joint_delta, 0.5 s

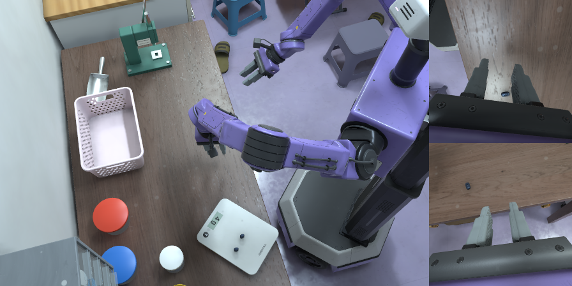R joints 146 -8 24 120 157 -24 15, 504 11 140, 52 51 -68, 69 -72 -1, 30. L joints 138 35 16 105 -28 -64 -18, 463 287 96, -14 -3 -99, 87 48 -14, 38. Torso joints 692. Camera 110 803 1322, 27 -38 -88, -86 -51 -4

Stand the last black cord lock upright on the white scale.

L372530640404484465195500
